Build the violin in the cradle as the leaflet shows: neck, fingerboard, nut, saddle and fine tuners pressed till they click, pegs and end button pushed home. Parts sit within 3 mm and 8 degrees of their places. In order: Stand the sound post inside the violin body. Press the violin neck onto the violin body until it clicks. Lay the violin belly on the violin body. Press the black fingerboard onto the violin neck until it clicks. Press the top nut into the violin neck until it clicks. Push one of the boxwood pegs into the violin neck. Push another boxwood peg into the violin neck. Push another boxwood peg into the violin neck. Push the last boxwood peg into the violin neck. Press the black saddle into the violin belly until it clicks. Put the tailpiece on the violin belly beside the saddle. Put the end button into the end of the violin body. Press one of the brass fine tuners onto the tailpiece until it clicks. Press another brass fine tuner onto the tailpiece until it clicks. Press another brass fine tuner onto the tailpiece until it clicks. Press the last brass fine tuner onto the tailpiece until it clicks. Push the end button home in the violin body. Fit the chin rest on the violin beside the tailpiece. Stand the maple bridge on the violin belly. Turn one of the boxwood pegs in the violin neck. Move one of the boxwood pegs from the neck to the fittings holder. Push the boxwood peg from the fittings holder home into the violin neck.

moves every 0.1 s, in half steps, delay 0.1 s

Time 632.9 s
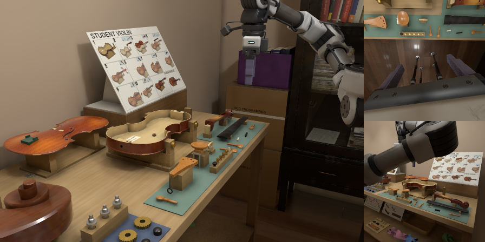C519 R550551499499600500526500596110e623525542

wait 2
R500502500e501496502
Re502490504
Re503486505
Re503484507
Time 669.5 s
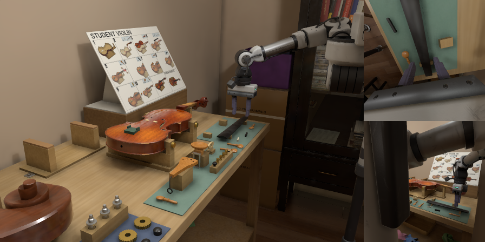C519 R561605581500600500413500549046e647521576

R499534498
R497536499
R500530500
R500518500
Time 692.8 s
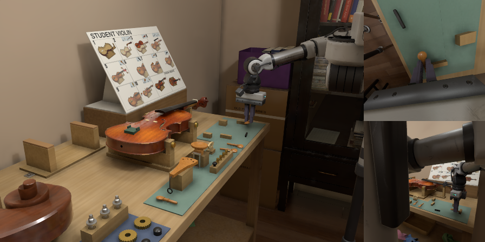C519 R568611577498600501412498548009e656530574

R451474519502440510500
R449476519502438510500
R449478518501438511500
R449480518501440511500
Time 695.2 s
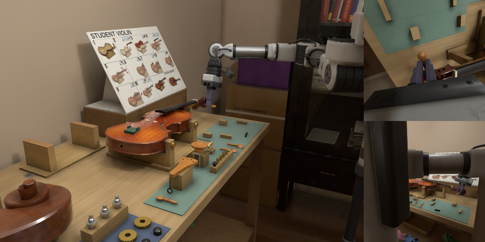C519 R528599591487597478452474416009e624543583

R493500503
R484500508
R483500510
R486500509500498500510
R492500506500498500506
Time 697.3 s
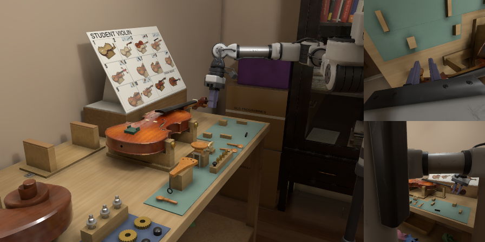C519 R531599585487597478453474416022e628542583

hold
R504500498
R509498496
R507482497
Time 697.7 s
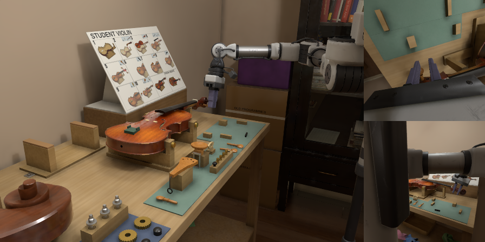C519 R531599585487597478453474416022e627542583

R504466498
R502474499
R500492500
hold
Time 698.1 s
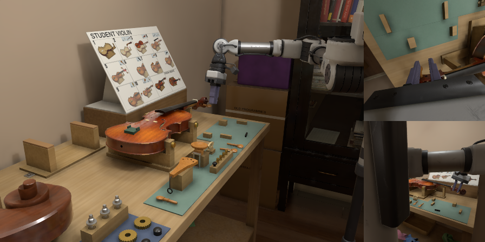C519 R532594585487597478453474415022e629540583

R500500500500500500491
hold
R500500500
hold
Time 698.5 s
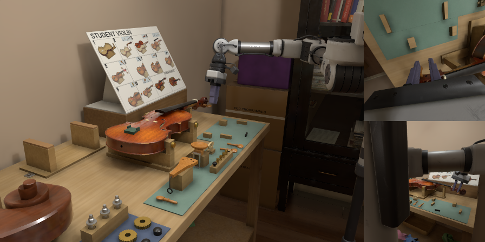C519 R532594585487597478453474416020e629540583

R498502501502500499500
R495504509508500494500
R493506519517500490500
R489508527524500486500
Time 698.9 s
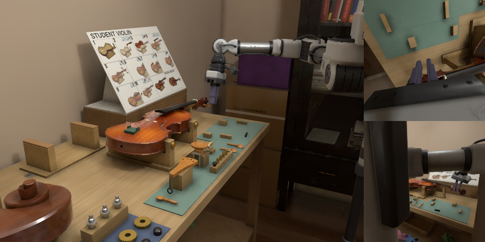C519 R531595585489597480453477415013e627539583

R485510529528500485500
R487510524523500487500
R493510514512500492500
R498512505505500497500
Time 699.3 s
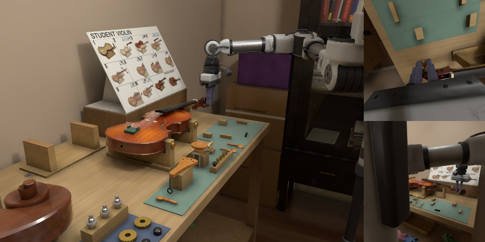C519 R529596591499600498451498413013e619533582

R500512500
R499508498
hold
hold
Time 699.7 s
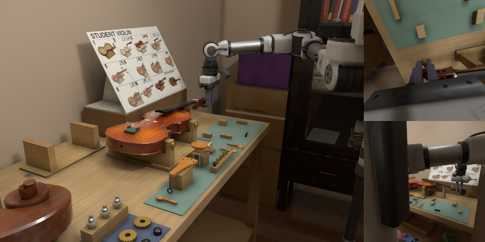C519 R529598592500600501451501413013e618533582

R502492490
R508482474500500500515
R517486443502500499500
R527498416504500498500e523490498
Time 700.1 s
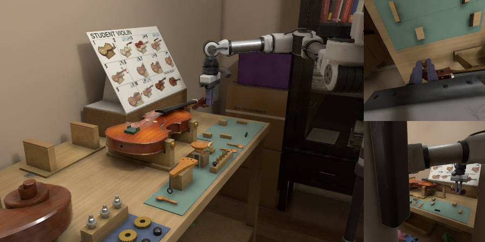C519 R529596589500600501451501413013e619532582

R531510401503500496500e517494499
R532516399503500496500e513494498
R533518401505500496500
R532520399
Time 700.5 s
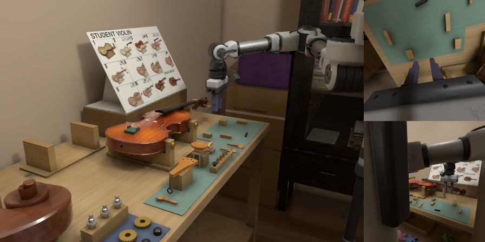C519 R535598570501600504451504413028e623529582

R532522399504500498500
R533524401504500498500
R533524401503500496500
R531524401503500496500
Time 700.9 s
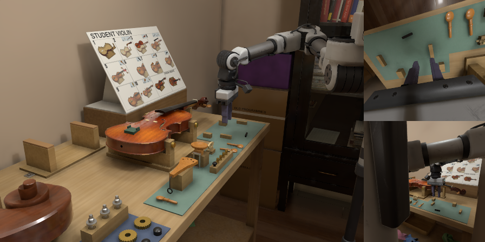C519 R543603548503600507451508413028e621528581

R529522407503500496500
R527520416503500496500
R520516440504500498500
R512512461
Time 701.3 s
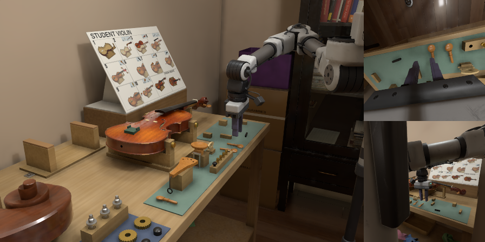C519 R549607528505599510452511413028e611527581

R505506482
hold
hold
R499518498
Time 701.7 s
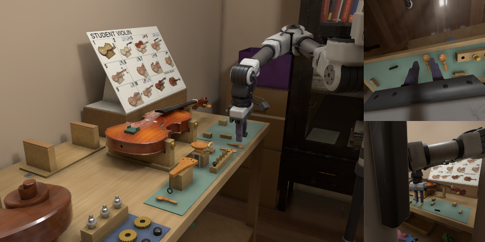C519 R551609523505599511452512413028e607528580

R498534496e488528503
R498538496
R499530498
R500516500
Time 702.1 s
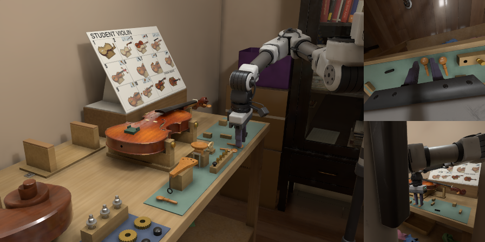C519 R550615522506599511452512413028e605532581

hold
R500502500
R500502500500500500472
hold
hold
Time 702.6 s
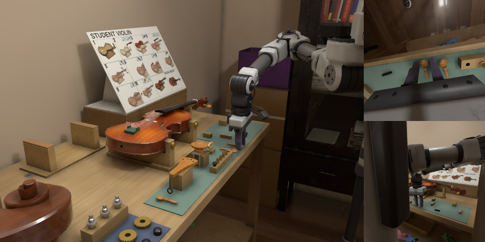C519 R550617522505599511452512413028e605533581

hold
R500500500
hold
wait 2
R499484503
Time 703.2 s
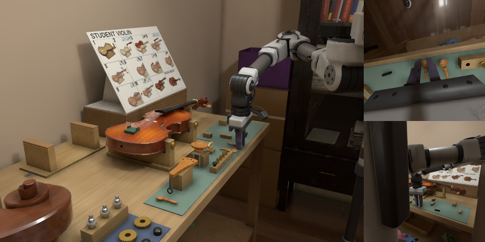C519 R550617522505599511452512413020e605533581

R497468512
R493460537498500501500
R485460562498498501500
R478462579498496501500
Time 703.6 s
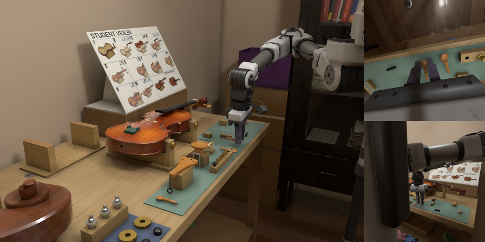C519 R550611526505599511452512413020e609530581

R477464586496496502500
R477468591496496502500
R475470592498496501500
R475474592498496501500
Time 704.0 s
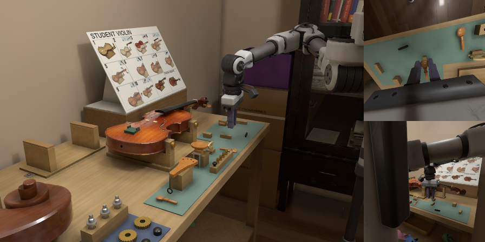C519 R545603544504600508454509412020e620527581

R475476592498496501500
R473478592498496501500
R470480591
R471486584499498503500
